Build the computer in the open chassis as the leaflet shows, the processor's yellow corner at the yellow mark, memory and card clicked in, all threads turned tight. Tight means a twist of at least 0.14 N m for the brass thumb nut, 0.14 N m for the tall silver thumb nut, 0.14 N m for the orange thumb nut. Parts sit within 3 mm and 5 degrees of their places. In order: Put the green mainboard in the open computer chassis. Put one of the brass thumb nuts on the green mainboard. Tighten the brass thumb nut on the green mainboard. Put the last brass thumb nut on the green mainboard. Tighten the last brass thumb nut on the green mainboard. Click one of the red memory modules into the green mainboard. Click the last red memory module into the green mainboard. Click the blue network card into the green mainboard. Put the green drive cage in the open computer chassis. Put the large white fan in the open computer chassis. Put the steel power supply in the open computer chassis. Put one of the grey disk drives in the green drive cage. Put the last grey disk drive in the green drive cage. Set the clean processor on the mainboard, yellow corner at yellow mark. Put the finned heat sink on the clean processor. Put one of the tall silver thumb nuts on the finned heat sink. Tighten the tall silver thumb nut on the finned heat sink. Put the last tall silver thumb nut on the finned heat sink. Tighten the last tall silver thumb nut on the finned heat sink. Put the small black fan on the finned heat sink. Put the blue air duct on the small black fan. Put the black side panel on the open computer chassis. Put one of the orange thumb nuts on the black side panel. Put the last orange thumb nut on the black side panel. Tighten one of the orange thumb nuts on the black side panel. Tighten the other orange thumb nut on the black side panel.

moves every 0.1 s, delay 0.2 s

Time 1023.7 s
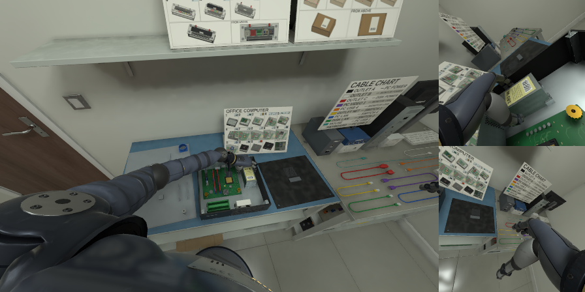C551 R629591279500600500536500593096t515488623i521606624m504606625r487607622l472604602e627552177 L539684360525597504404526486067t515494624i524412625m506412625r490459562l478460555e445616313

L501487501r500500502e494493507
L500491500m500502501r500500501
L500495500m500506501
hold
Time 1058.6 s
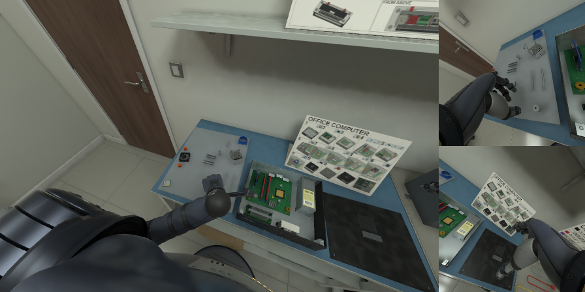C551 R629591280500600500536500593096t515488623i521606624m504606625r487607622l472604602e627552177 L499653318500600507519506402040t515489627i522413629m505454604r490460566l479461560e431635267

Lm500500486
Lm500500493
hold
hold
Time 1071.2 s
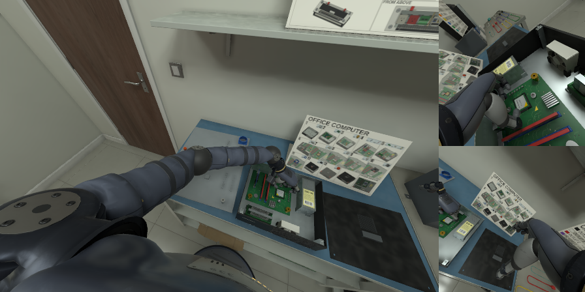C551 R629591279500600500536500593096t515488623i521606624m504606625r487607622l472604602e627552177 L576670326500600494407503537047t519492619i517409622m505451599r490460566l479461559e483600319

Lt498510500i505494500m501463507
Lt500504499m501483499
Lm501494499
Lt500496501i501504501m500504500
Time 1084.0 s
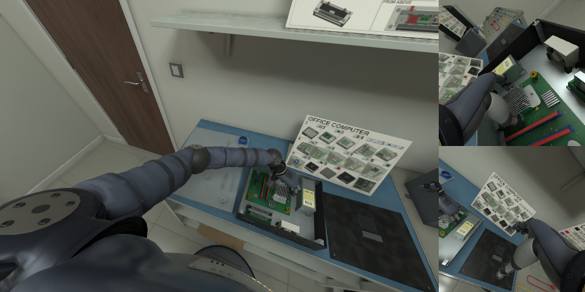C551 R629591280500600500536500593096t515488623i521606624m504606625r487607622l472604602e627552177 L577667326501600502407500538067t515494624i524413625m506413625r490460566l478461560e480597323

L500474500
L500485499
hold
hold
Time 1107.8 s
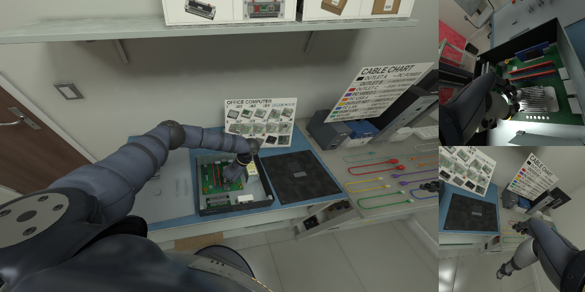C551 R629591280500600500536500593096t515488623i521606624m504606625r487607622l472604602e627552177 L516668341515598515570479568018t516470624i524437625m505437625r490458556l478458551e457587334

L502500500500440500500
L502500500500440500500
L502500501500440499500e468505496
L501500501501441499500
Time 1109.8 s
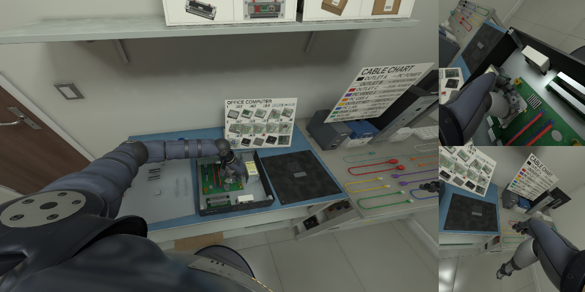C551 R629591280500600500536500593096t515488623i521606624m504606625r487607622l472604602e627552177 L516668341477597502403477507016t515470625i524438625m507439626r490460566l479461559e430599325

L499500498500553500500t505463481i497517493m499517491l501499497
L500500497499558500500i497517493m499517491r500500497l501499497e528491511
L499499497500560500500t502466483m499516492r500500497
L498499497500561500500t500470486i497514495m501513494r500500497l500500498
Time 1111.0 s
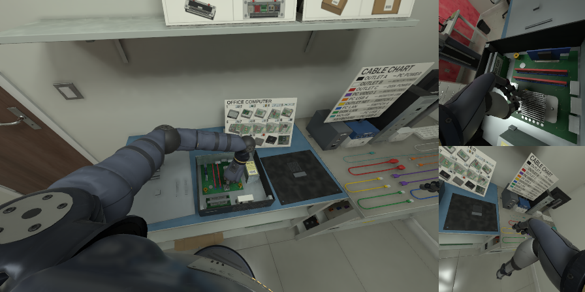C551 R629591280500600500536500593096t515488623i521606624m504606625r487607622l472604602e627552177 L516668341517598512578479559011t517466624i524440624m506441625r490459557l478459552e461587333

Lt497482493i499507497r500499499
hold
L498500499500500501500t498482493r500499499
Lt499492497i499503499m500504498
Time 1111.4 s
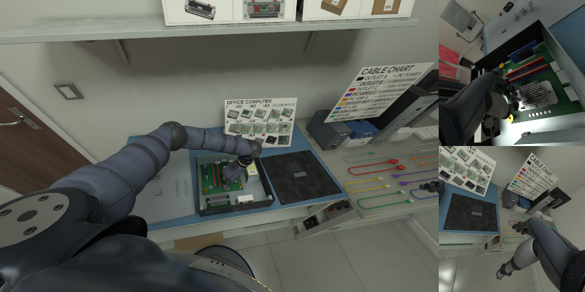C551 R629591279500600500536500593096t515488623i521606624m504606625r487607622l472604602e627552177 L516668341516599506592483536011t516466624i524440624m505441625r490458556l478458551e463586333

L498499499501499500500t500501500i499499500m500499500r500501500
L498500498502482497500t500502500i500498500m500498500
L499500497504458494500t500502500i500497500m500497500e480507500
L500500497504444495500t500502500i500496500m500496500
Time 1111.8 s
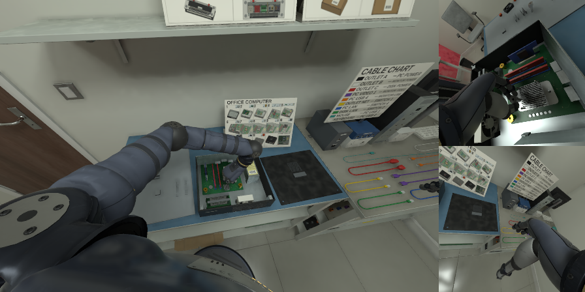C551 R629591280500600500536500593096t515488623i521606624m504606625r487607622l472604602e627552177 L516668341515599506590483539014t516468624i524439624m505440625r490458556l478458551e461587333

L500500499502441498500
L501500500501440500500i500500501e478508497
L502500500500439500500t500501500i500501500
L502500500500440500500i500502500
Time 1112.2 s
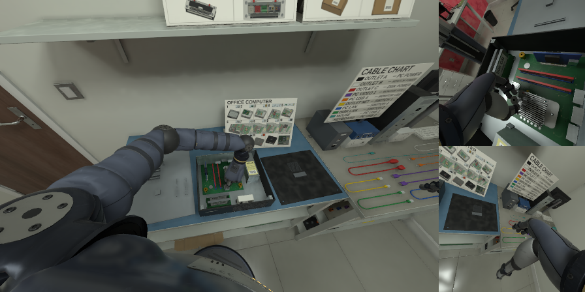C551 R629591280500600500536500593096t515488623i521606624m504606625r487607622l472604602e627552177 L516668341508597521533477592020t516471624i524435624m505436625r490458556l478458551e452591332

L501501501500440500500e469506496
L502500501501440499500i500499500m500499500r500501502l500501501
L501500502501440499500t500501500r500501504l501503503
L501500502500441499500i500498501m501499500l500502505
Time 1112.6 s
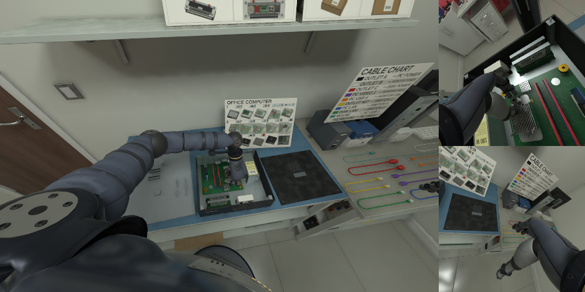C551 R629591280500600500536500593096t515488623i521606624m504606625r487607622l472604602e627552177 L516668341487597519449477583020t515471624i524437625m505435625r490458556l478458551e440593330

L502500502500442499500i500498501m501499500r500500506e475522480
L501499501501458499500r500500505l500500502e483527477
L499500501501480500500r500500504l501500502
hold
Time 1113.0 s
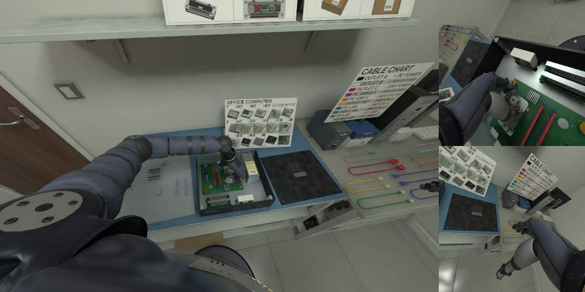C551 R629591280500600500536500593096t515488623i521606624m504606625r487607622l472604602e627552177 L517668341477597503404477516023t515472624i524434625m506434625r490459562l478461556e430601323

Lr500500502l500500502
Ll500500502
hold
Lt500496500i500505500m500505500
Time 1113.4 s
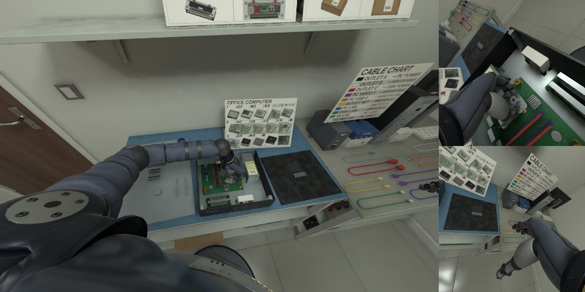C551 R629591280500600500536500593096t515488623i521606624m504606625r487607622l472604602e627552177 L516669341477597501403477507023t515472624i524434625m506434625r490459566l479461558e430602323

Ll500500501
Li500506500m500505500
Lt499500500i500501500m500500499
L500500500500505500500t501484495i499507497m500507497r500500498l501500499
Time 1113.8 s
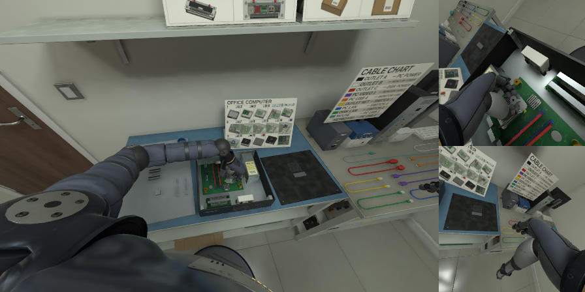C551 R629591280500600500536500593096t515488623i521606624m504606625r487607622l472604602e627552177 L516669341477597502403477507017t515470624i524438626m506438625r490459566l478461559e430602323

L500500499500525500500t503469487i497514494m499514493r500500497l501500497e508481516
L499500498500545500500t505462481i497519492m499517491e517475521
L499499499500555500500i497517493r500500497l501500497
L499499498499558500500i497518493m499517492r500500497
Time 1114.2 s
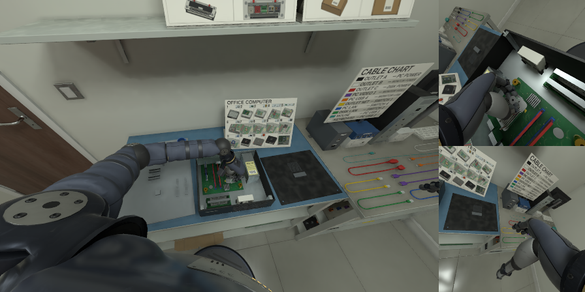C551 R629591280500600500536500593096t515488623i521606624m504606625r487607622l472604602e627552177 L516668341478597508408477531012t516467623i523441625m506440624r490460564l479461558e433596328

L499499498499560500500t502466483m499516493l500500498
L498499498500560500500t500469485i497517493m500514494r500500497l500500498
L498499498500560500500t498473488i497514494m501510495l500500498e529491506
L497499499500560500500t497477491i497511496m500508496r500500497l500499498
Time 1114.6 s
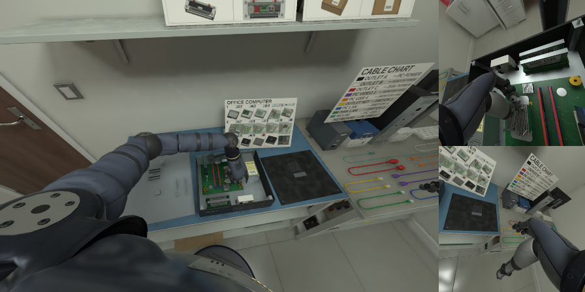C551 R629591280500600500536500593096t515488623i521606624m504606625r487607622l472604602e627552177 L516669341492597521464477591009t519466623i524441625m505442624r491460561l479461555e445594330

L497499500501560501500t497481493i498508497m499506497l500499498
L497500500501560501500t496484495i498507498m500505498r499499498e522489504
L498500501498560503500t496486495i499506498m500505498l500499499
L499499501496557506500t497486495m500504498l500499499
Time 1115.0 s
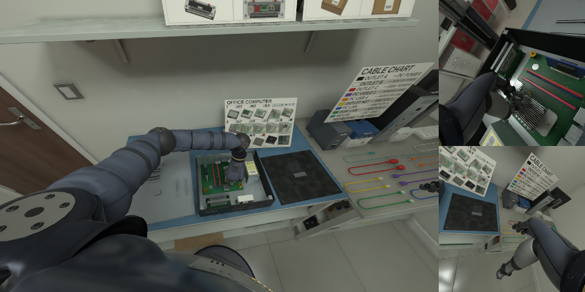C551 R629591280500600500536500593096t515488623i521606624m504606625r487607622l472604602e627552177 L516668341512597520548477584011t517467624i524441625m506441624r491460558l479460552e456589332

L500499501497537505500t497487495i499505498m500504498r500499499
L500500500499515503500t498484494i498506497m500506497l500499499
Lt499480493i498509497m500509496r500498499
L499499499501500500500t500475490i497512496m500512495
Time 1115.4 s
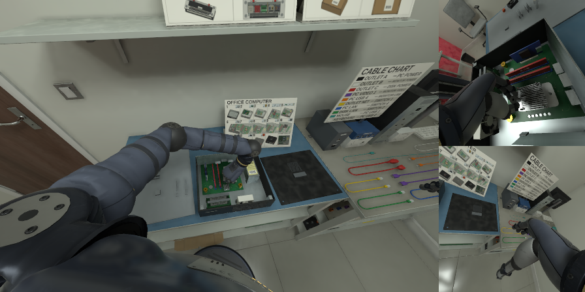C551 R629591279500600500536500593096t515488623i521606624m504606625r487607622l472604602e627552177 L516668341515599505591484537011t516467623i524441625m506440625r490459557l478459551e463587333

Lt500472488i497514495m500513494
Lt500477491i498511496m500510495
Lt500491497i500504498m500504498
L499500499501497499500t500501500i500499500m500499500
L499500498502477497500t500502500i500498500m500498500
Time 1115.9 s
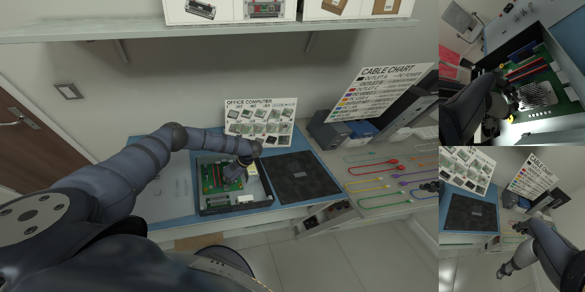C551 R629591279500600500536500593096t515488623i521606624m504606625r487607622l472604602e627552177 L516668341515599505592484536010t516466624i524441625m506441625r490457556l478458551e463587333

L499500497504455494500t500503500i500497500m500497500e479507500
L500500497504443495500t500502500i500497500m500497500
L501500498502440498500
L502500499500440500500i500497500m500498500r500501501l500500501e477509496
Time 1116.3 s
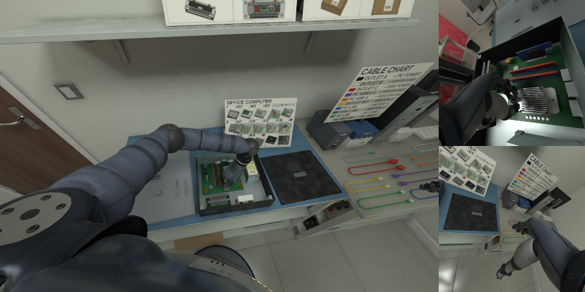C551 R629591280500600500536500593096t515488623i521606624m504606625r487607622l472604602e627552177 L516668341515598516567478571017t516470624i524438625m506438625r490457556l478458551e456590333

L502500500500440500500
L502500501500440499500
L501500501500441499500m500499500r500500502l500500501e468505495
L501500502500441499500t499501500r500502503
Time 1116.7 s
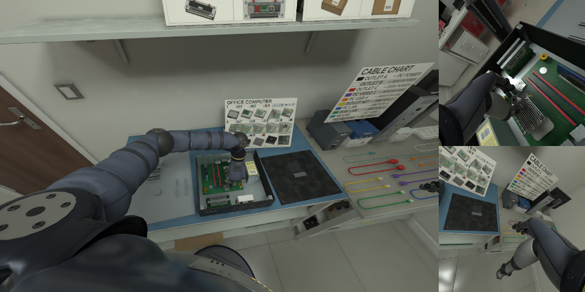C551 R629591280500600500536500593096t515488623i521606624m504606625r487607622l472604602e627552177 L516668341496597523485477596021t516471624i524435625m506436625r490458557l478458551e446594331

L501500502500440500500i499499500m500499500r500503504l501503503
L501500501500441500500r500503504l501501503e471511488
L502500501501445499500t500501500r500500502l501502506e476525478
L501500501501463499500m500499500r500500502e485525479
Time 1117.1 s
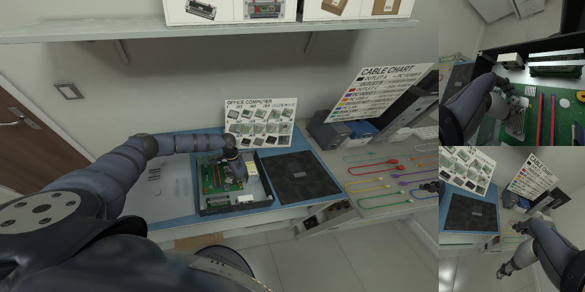C551 R629591280500600500536500593096t515488623i521606624m504606625r487607622l472604602e627552177 L516668341479597511416477549022t515472624i524434625m506435625r490460561l478460554e433597327

L499500501501484500500r500500502
Lr500500502
Lr500500502l500500501
hold
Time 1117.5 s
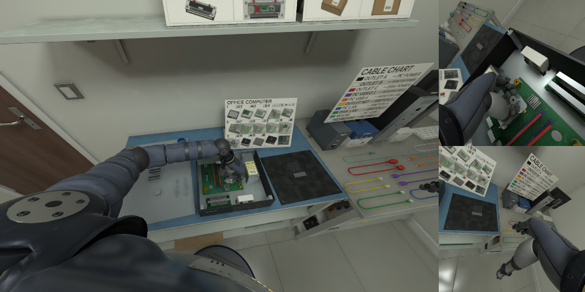C551 R629591280500600500536500593096t515488623i521606624m504606625r487607622l472604602e627552177 L516668341477597502403477507024t515472624i523434625m506434625r490461564l479461559e430603322

Lr500499501
Lt500497500i500503500m500504500r500499501
hold
Lt500497500i500504500m500504500
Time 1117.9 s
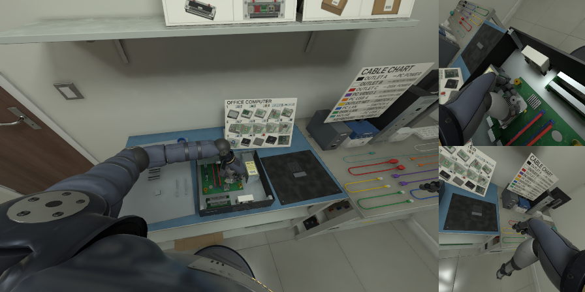C551 R629591280500600500536500593096t515488623i521606624m504606625r487607622l472604602e627552177 L516668341477597502403477507024t515472624i523434625m506434625r490460565l478461559e430603322

Lt500497500i500504500m500504500
L500500500500509500500t500501500i500501500m500501500
L500500499500529500500t501489497i499504499m500504498r500500499l500500499e509491509
L499500498500547500500t502474490i498511496m500511495r500500497l501500497
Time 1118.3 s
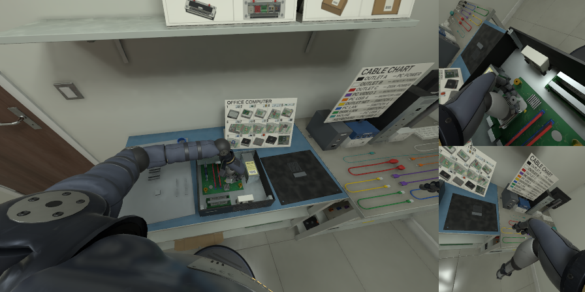C551 R629591280500600500536500593096t515488623i521606624m504606625r487607622l472604602e627552177 L516668341477597502403477509016t516470624i524438625m506439625r490460566l478461559e430603322

L499500499500556500500t504462481i497518492m499517491
L499500498499559500500t503465482r500500497
L499499498499560500500t502465482i498519492m500516492r500500497l501500498
L499499498500560500500l501500498
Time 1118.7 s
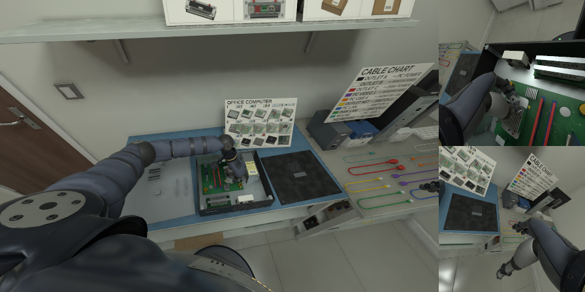C551 R629591280500600500536500593096t515488623i521606624m504606625r487607622l472604602e627552177 L516669341484597517432477569010t518465623i523440624m505442623r490460563l479461557e439599327

L498499498500560500500m500515493r500500497l500500498
L496499499500560501500t500468485i496514495m497513494r500500497l500500498e527488507
L496499500500560501500t499472488i495510496m497511495l500500498e523483508
L497499500500560501500t499477490i496508497m500509496r500499498l500499498e522483508
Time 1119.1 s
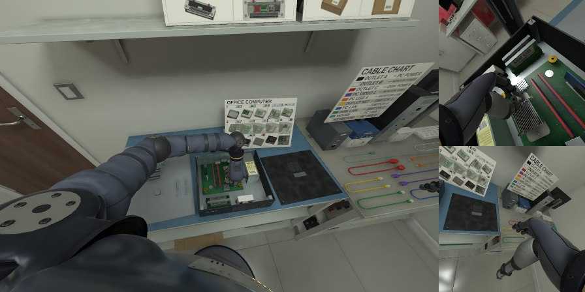C551 R629591279500600500536500593096t515488623i521606624m504606625r487607622l472604602e627552177 L516669341504597522512477597009t518466623i526442624m507442624r490460560l479461554e451595330

L499499501498560503500t499480492i497507497m501507497
L500499501496554506500t498482493m501506497l500499499
L500499501497532505500t498483494i499507498r499499499l500499499
hold
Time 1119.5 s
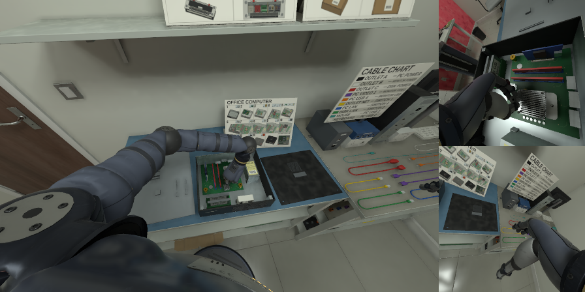C551 R629591279500600500536500593096t515488623i521606624m504606625r487607622l472604602e627552177 L516668341516598510583481552010t517466623i523441624m506441624r491459558l479460552e461589332

Lt498481493i498509497m500509496r499499499l500499499
Lt499479491i498510496m500510495r500498499
L499500499t499484495i499507498m500507497r500499499
Lt500495498i500502499m500502499r500501500
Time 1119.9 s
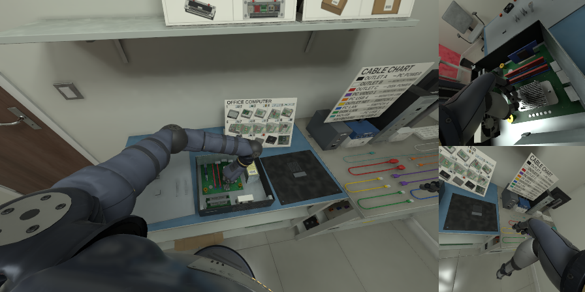C551 R629591280500600500536500593096t515488623i521606624m504606625r487607622l472604602e627552177 L516668341515599505592485536011t516466623i524441625m506441624r490458556l478459551e463589332

L499500499501494499500t500501500i500499500m500499500l500501501
L499500498503473496500t500502500i500497500m500497500
L499500497504452494500t500503500i500496500m500496500e478508499
L500500497503442496500
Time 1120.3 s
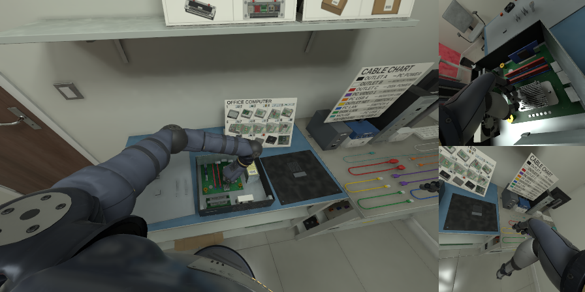C551 R629591280500600500536500593096t515488623i521606624m504606625r487607622l472604602e627552177 L516668341515599508588483544014t517468624i524440625m506439625r490459556l478459551e460590332

L501500499501440499500t500501500i500498500
L502500499500440499500e478509497
L502500500500440499500
L502500501500440500500
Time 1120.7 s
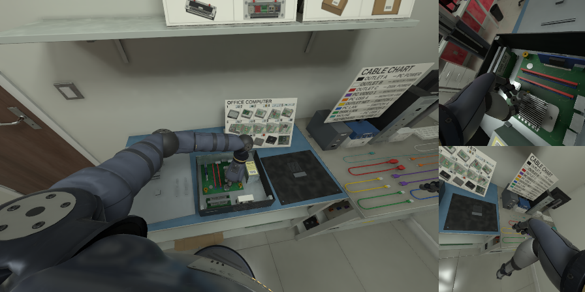C551 R629591280500600500536500593096t515488623i521606624m504606625r487607622l472604602e627552177 L516669341505597522525478594020t516471624i524436625m506436625r490459557l478459552e451594331

L502500501500440500500
L502500502501440499500i500499500m500499500r500500502l501500502
L501500502501441499500t499501500r500501506l501500503e468504492
L501499502501442499500m500498500l501501503e472508489
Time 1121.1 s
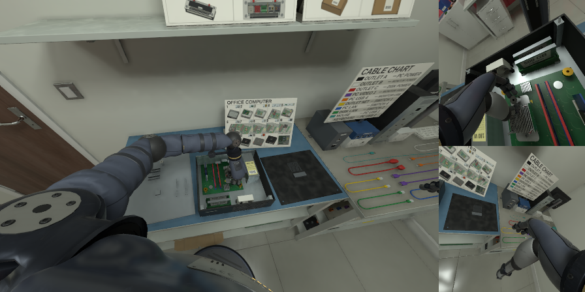C551 R629591280500600500536500593096t515488623i521606624m504606625r487607622l472604602e627552177 L516669341486597518442477578021t516471624i524436625m506436625r490459557l478459552e439598327

L501499501500447499500i499499501r500500503l501502503e478523479
L501500501500467499500m500499501r500500502l501502503
L500500501501487500500r500500502
Lt500501501r500500502l500500502
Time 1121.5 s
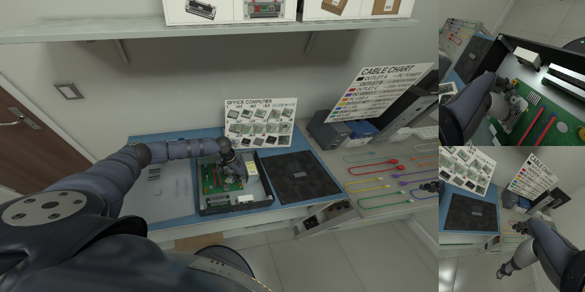C551 R629591280500600500536500593096t515488623i521606624m504606625r487607622l472604602e627552177 L517668341478597502403478512023t515472624i524434625m506434625r490460562l479461556e430604321

Lr500500502
L499501500500501500500r500500502l500500501
L499500500l500500501
Lt500494500i500506500m500506500
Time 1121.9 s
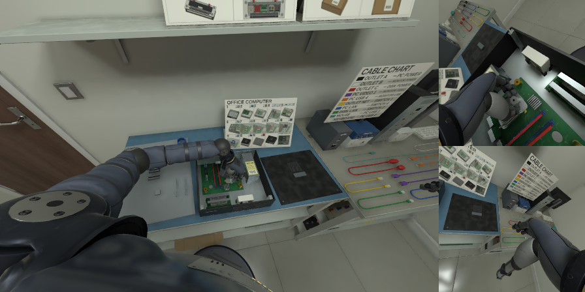C551 R629591280500600500536500593096t515488623i521606624m504606625r487607622l472604602e627552177 L516668341477597502403477507024t515473625i523434626m506434626r490460565l479461558e429604321

hold
Lt500494500m500506500
Lt501490497i499505498m500504498r500499499
Lt502479492i498510496m500508495r500500497l501499498
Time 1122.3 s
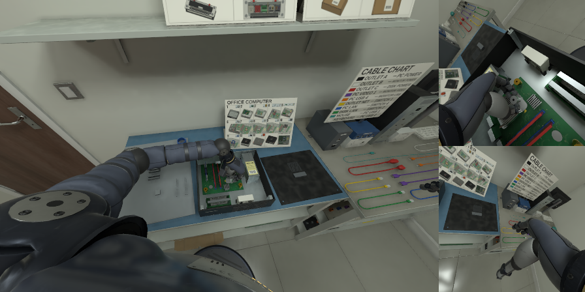C551 R629591280500600500536500593096t515488623i521606624m504606625r487607622l472604602e627552177 L516668342477597502403477508016t515469625i524438626m506439626r490460566l478461559e430604321

Lt502477491i498511496m500508495
Lt502480493i499510497m500507497r500500497l501499497
Lr500500497
L500499499500513500500t502484494i499509497m499505498l500500498
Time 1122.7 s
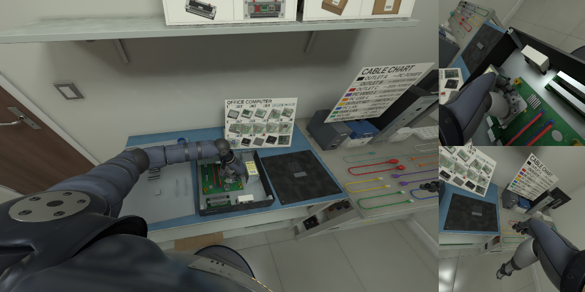C551 R629591280500600500536500593096t515488623i521606624m504606625r487607622l472604602e627552177 L516668341477597502403477508012t515467624i523439625m506440624r490460563l479460557e430604321

L500500498500535500500t502485495i498508497r500500497l500500498
L500500497500552500500t502487495i498507497m500504498l500500498
L499500498500558500500r500499497l500499498
L499500498500560500500t501483494i499509497m500505498l500499498
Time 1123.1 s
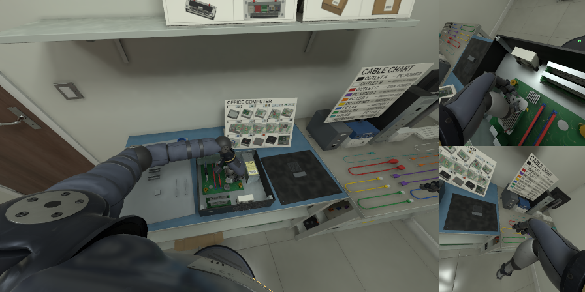C551 R629591280500600500536500593096t515488623i521606624m504606625r487607622l472604602e627552177 L516668341481597512416477549012t516467624i523439625m506441624r490460560l479460554e434602324

L498499498500560500500t502476491i498513496m500508497r500499498l500499498
L497499498500560501500t503468486i497517494m499512495
L497499499500560501500t503468485m500512494r500499499l500499499
L497500499500560500500t502469487
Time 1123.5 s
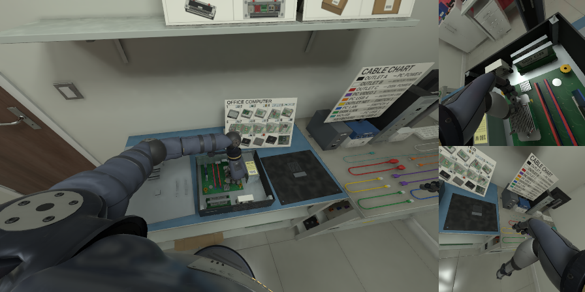C551 R629591279500600500536500593096t515488623i521606624m504606625r487607622l472604602e627552177 L516668341497597522486477596011t516466624i523440625m506441624r490459557l478459552e447598328

L497500500500560500500t501473489i498515495m500509496r499499499
L497499501499560502500t500476491i499512496m499507497r499499499
L498499502497559505500t499480492i499510496m500505498e523486505
L499500502497548506500t498485495i499507498m500503499r500499499
